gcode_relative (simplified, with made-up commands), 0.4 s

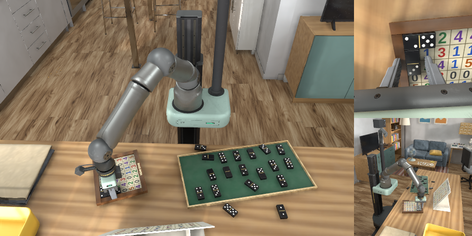R 590 -260 33, 0 0 -100, -94 -35 0, 41. Base. Camera 1161 41 912, -75 -7 -66, -7 100 -3

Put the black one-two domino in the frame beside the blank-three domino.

G91 G1 X-1.7 Y5.4 Z18.9 A0.0 B0.0 C0.5 S41.1
